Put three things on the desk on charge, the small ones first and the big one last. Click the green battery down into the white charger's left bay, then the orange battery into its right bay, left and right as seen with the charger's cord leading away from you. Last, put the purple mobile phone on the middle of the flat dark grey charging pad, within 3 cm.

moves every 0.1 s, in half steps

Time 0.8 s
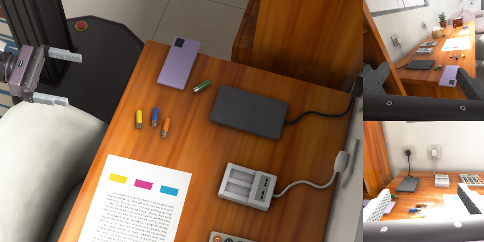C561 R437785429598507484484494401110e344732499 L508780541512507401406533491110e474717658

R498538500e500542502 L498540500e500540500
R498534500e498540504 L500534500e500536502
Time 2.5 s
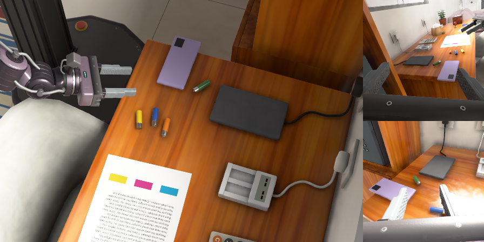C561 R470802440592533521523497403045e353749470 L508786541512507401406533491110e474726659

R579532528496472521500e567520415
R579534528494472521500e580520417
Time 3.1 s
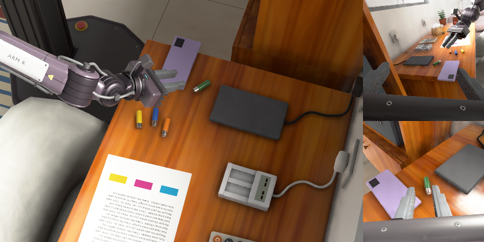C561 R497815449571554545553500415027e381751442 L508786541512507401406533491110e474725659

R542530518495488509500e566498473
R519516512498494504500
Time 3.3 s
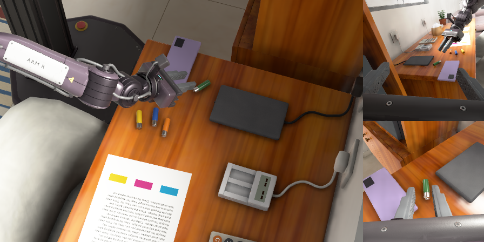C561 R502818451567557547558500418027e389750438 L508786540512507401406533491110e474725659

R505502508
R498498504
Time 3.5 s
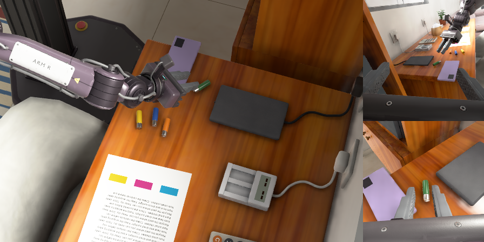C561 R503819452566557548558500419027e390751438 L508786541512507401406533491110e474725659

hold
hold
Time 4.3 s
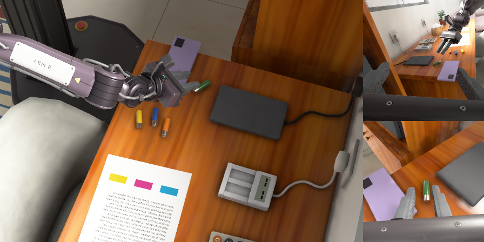C561 R504820453567557548558500419027e391751438 L508786541512507401406533491110e474725659

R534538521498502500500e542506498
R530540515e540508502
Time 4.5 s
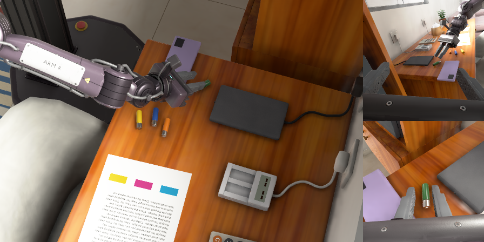C561 R508824455567557548558500419027e396752438 L508786541512507401406533491110e474725659

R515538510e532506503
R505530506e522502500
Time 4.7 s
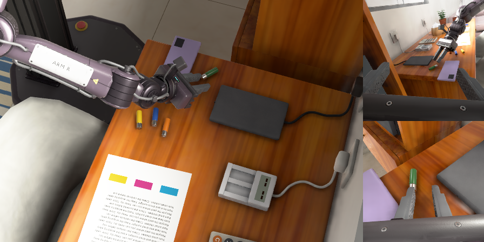C561 R511829456567558547558500418027e399752438 L508786541512507401406533491110e474725659

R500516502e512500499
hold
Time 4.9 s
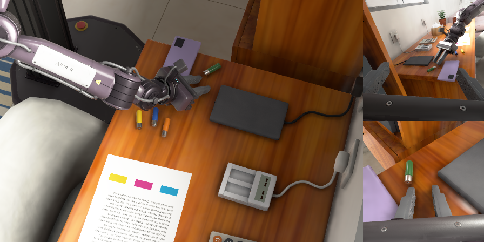C561 R511831456567558547558500418027e401752438 L508786541512507401406533491110e474725659

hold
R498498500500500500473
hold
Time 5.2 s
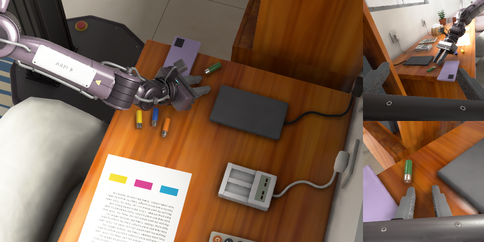C561 R511831456567558547558500418027e401752438 L508786541512507401406533491110e474725659

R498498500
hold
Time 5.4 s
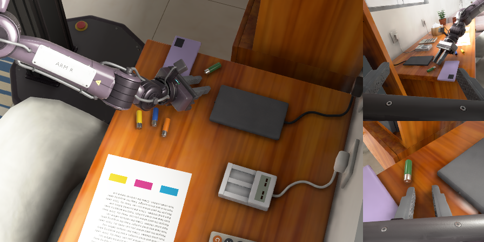C561 R511831456567558547558500418027e401752438 L508786541512507401406533491110e474725659

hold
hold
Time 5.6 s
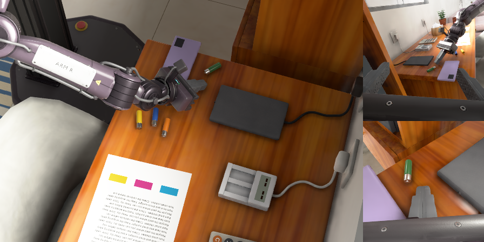C561 R511831456567558547558500418000e401752438 L508786541512507401406533491110e474725659

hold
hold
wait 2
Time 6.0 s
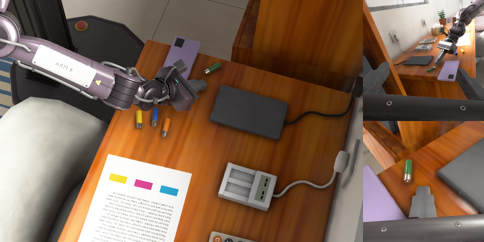C561 R511831456567558547558500418000e401752438 L508786541512507401406533491110e474725659

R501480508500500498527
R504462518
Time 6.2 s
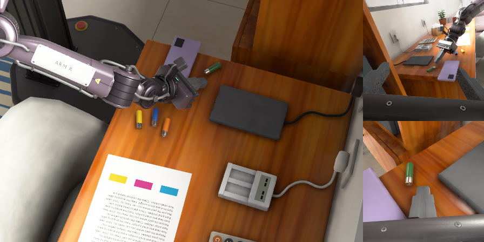C561 R511830457567557547558500418000e400752438 L508786541512507401406533491110e474725659

R512464535500502500500
R517476548
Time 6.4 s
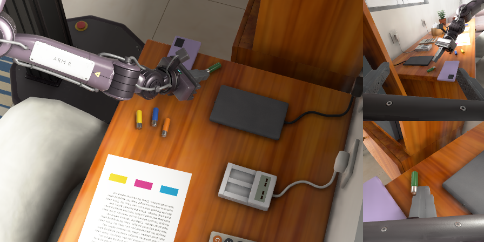C561 R513825462567557547557500418000e398752438 L508786541512507401406533491110e474725659

R517486548500502500500
R514494537500502500500
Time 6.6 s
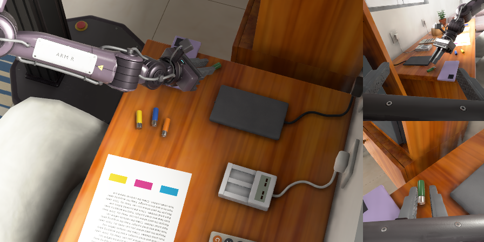C561 R515824467568558546556500417026e399753439 L508786541512507401406533491110e474725659

R506498521
hold
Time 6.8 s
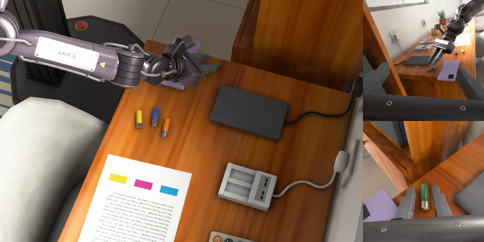C561 R516824468568558546556500417027e399754440 L508786541512507401406533491110e474725659

hold
hold
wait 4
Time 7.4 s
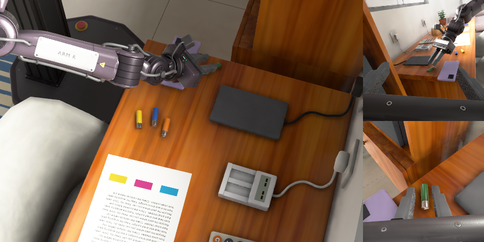C561 R515824468568557546556500417027e399754440 L508786541512507401406533491110e474725659

hold
R507514505500502500500
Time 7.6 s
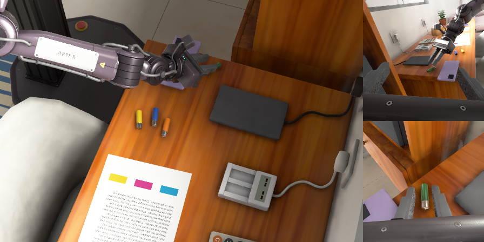C561 R516824468568557546556500417027e399754440 L508786541512507401406533491110e474725659

R513528511
R511530511
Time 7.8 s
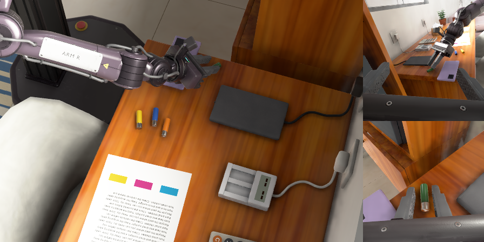C561 R517828469568557545556500417027e401755441 L508786541512507401406533491110e474725659

R504526504
R500516502
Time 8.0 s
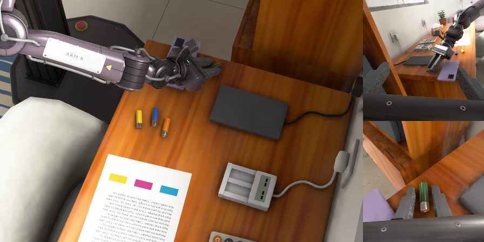C561 R518831470568558545556500417027e403756442 L508786541512507401406533491110e474725659

hold
hold
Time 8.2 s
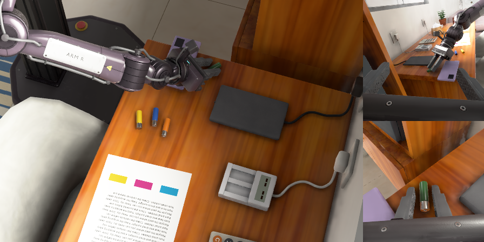C561 R518831470568557545556500417027e403757443 L508786541512507401406533491110e474725659

R498498498500502500473
hold
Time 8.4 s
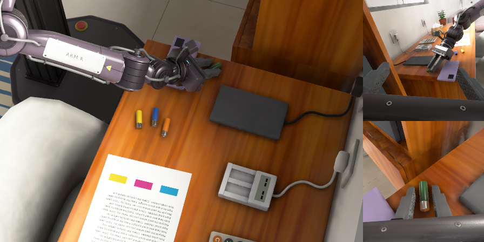C561 R518831470568557545555500417027e403757443 L508786541512507401406533491110e474725659

hold
hold
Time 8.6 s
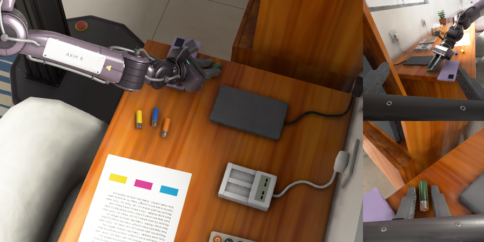C561 R518831469568558545555500416017e403757443 L508786541512507401406533491110e474725659

hold
hold
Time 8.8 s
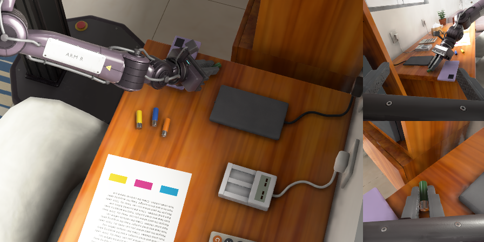C561 R518831469568558545555500416013e403757443 L508786541512507401406533491110e474725659

hold
hold
R498468500
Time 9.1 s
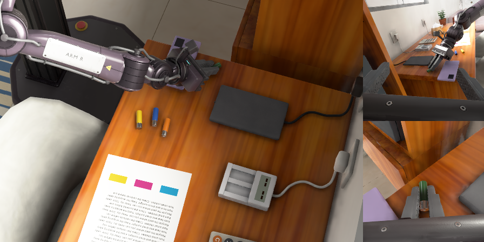C561 R518831470568558545555500416013e403757443 L508786541512507401406533491110e474725659

R499438492500502500500
R504438457500514500500e476484484
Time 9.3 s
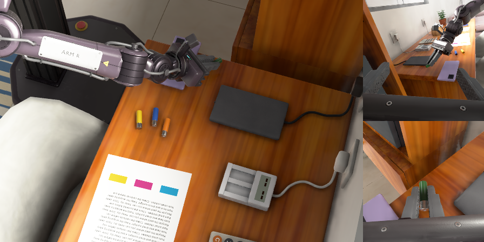C561 R518823468569558543553500415013e401755440 L508786541512507401406533491110e474725659

R510454421500526498500e477490492
R514470400500532498500
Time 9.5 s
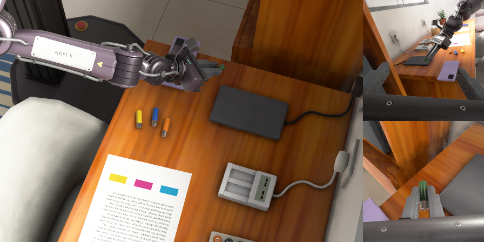C561 R520819458574557535543499410013e398753439 L508786541512507401406533491110e474725659

R515482394500536500500
R513490392500538500500
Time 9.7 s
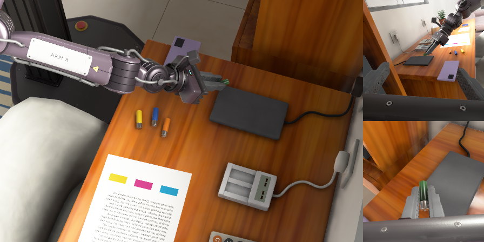C561 R521817446578557525530500405013e397752439 L508786541512507401406533491110e474725659

R513492392500536500500
R513494392500536500500
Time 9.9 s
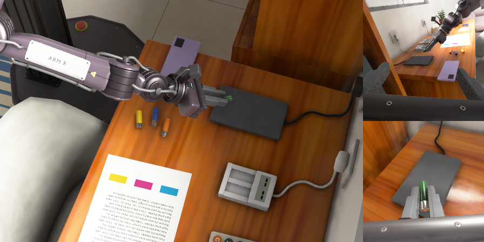C561 R523817433581557514517500401013e396752438 L508786541512507401406533491110e474725659

R513494392500536498500e513510509
R511500392500536500500
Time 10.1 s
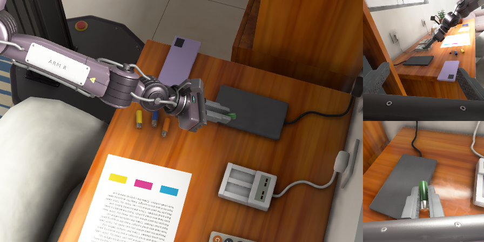C561 R524817422582557503503500400013e398753439 L508786541512507401406533491110e474725659

R511502392500538500500
R511504392500538500500
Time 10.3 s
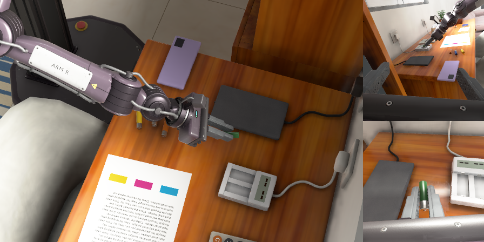C561 R526817410582557491489501401013e400754439 L508786541512507401406533491110e474725659

R510508398498536500500
R507506413498530500500
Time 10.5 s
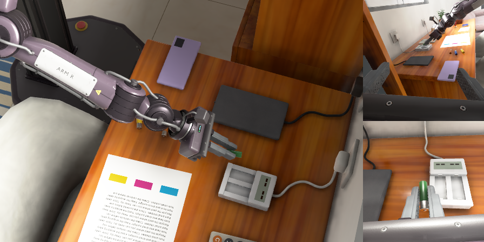C561 R527818398580557481476500403013e404754440 L508786541512507401406533491110e474725659

R505506435500522500500
R500502464500512500500
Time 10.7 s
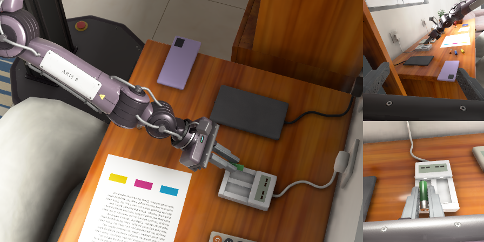C561 R528819392578557475469500405013e408754440 L508786541512507401406533491110e474725659

hold
R498496502
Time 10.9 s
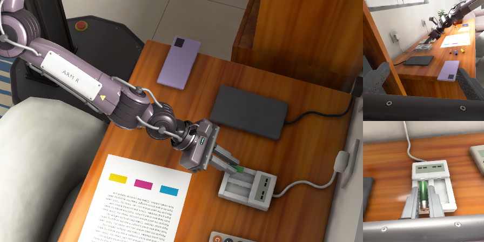C561 R528819392578557475469500405013e408754440 L508786541512507401406533491110e474725659

hold
hold
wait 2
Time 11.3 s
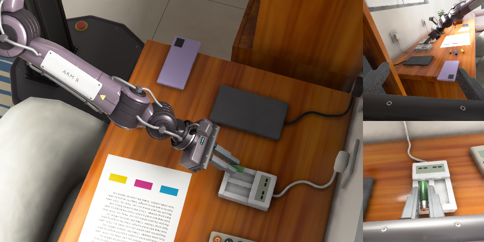C561 R528819392578557475469500405013e408754440 L508786541512507401406533491110e474725659

hold
hold
R516508496
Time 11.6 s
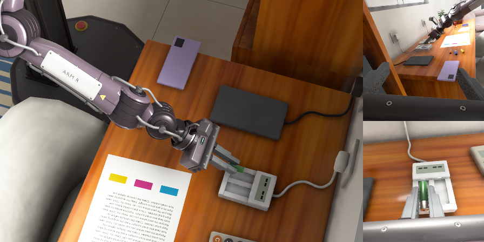C561 R528819392578557475469500405013e408754440 L508786541512507401406533491110e474725659

R531520493
R529524493
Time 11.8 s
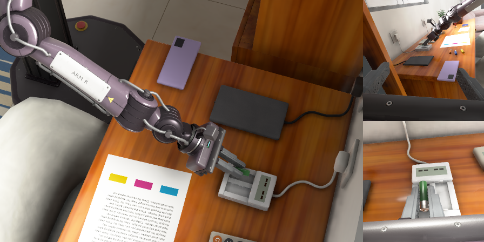C561 R532822391578557475469500405013e414754441 L508786541512507401406533491110e474725659

R518522496
R504516498
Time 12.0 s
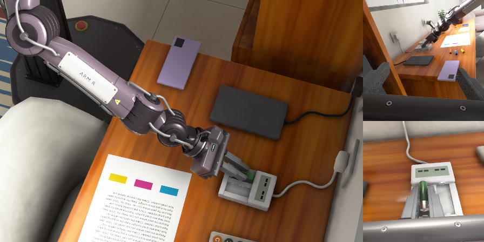C561 R534825390578557475469500405013e418754442 L508786541512507401406533491110e474725659

R498512500500500500510
R496506500500500500509
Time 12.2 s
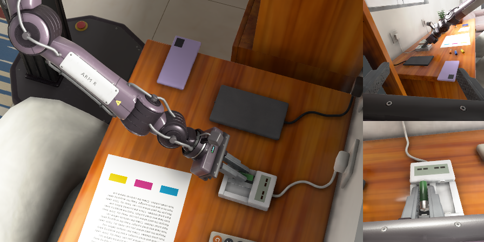C561 R534826390578557475469500405013e419754442 L508786541512507401406533491110e474725659

hold
hold
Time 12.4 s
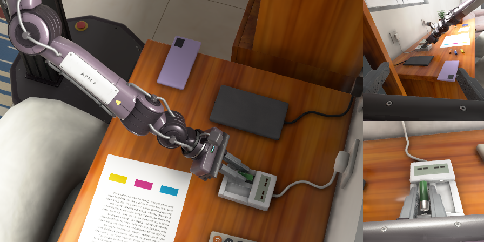C561 R534826390578557475469500405023e420754442 L508786541512507401406533491110e474725659

hold
hold
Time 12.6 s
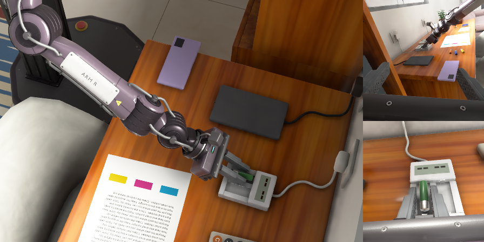C561 R534826390578558475469500405022e420754442 L508786541512507401406533491110e474725659

R498494502
R498480502
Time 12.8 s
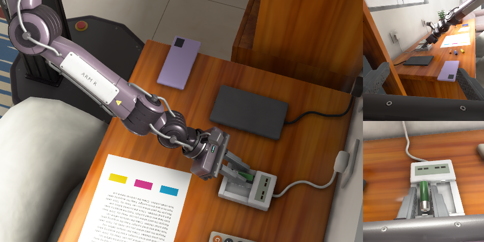C561 R534826390578558475469500405022e419754442 L508786541512507401406533491110e474725659

R498470500e490502499
R498476500
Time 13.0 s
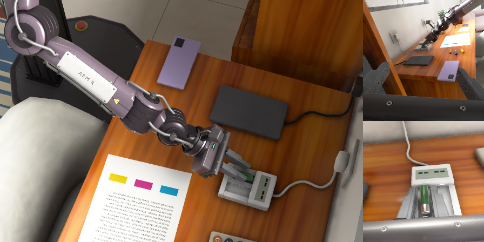C561 R534822390578557475469500405022e418754442 L508786541512507401406533491110e474725659

hold
hold
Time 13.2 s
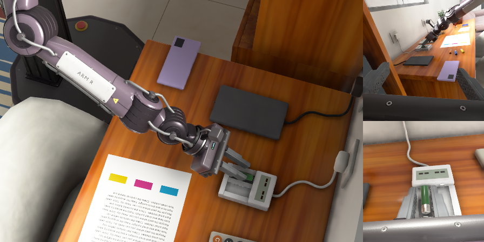C561 R534822390578558475469500405022e417755442 L508786541512507401406533491110e474725659

R500496500500500498478
hold
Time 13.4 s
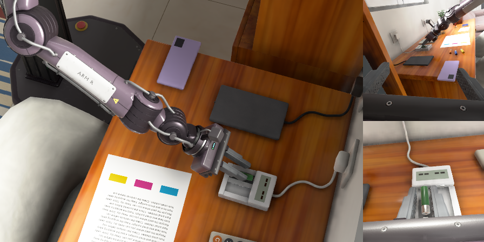C561 R534822390578557475469500405022e417755442 L508786541512507401406533491110e474725659

hold
hold
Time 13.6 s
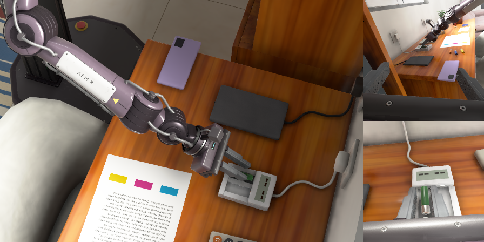C561 R534822390578557475469500405018e417755442 L508786541512507401406533491110e474725659

hold
hold
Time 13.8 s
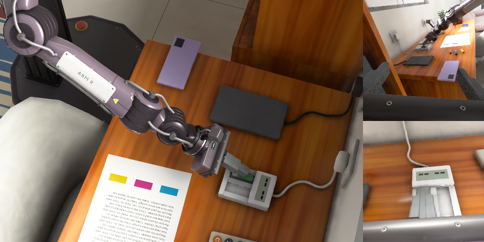C561 R534822390578557475469500405000e417755442 L508786541512507401406533491110e474725659

R498500500
R498506500
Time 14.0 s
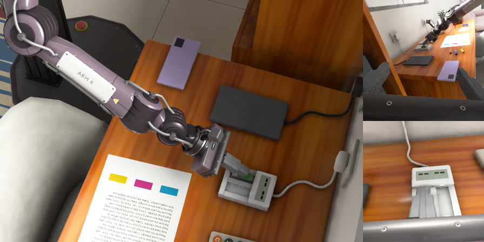C561 R534822390578557475469500405000e417755442 L508786541512507401406533491110e474725659

R498512502
R498514502
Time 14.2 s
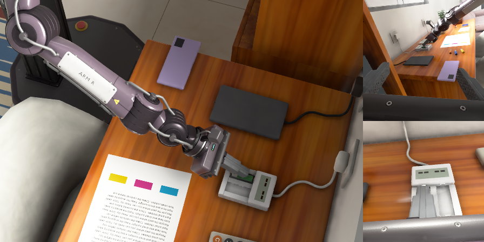C561 R534824390578557475469500405000e418755442 L508786541512507401406533491110e474725659

R498516500
R496518500
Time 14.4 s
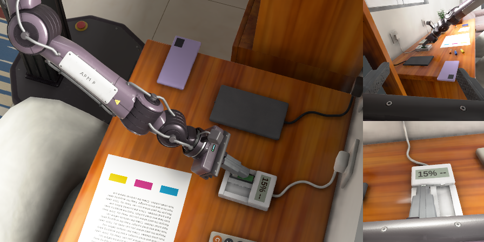C561 R534824390579556475469500405000e419755442 L508786541512507401406533490110e474725659

R494524503
R496524502500500504500
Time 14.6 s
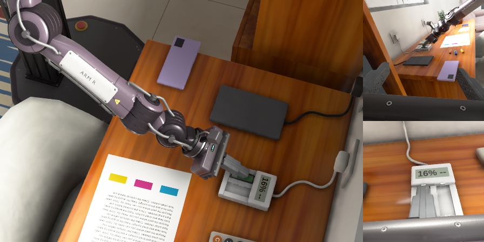C561 R534824390579555474469500405000e420755443 L508786541512507401406533490110e474725659

hold
hold
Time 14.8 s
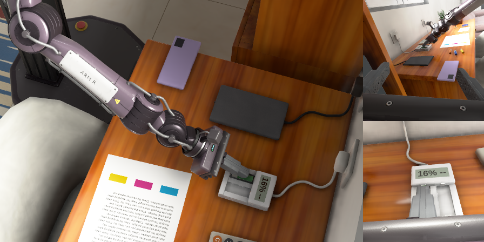C561 R534824390579555474469500405000e420755443 L508786541512507401406533491110e474725659

R492490503503502506500
R489460507503506508519
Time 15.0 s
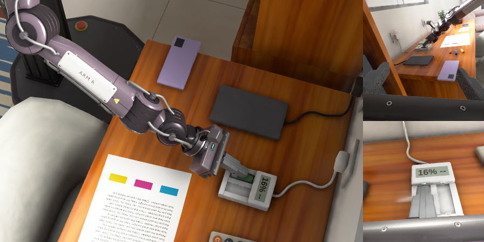C561 R534823390577558474468500405000e418755442 L509786541512507401406533491110e474726659

R489442511503518510500
R486448516505528514500
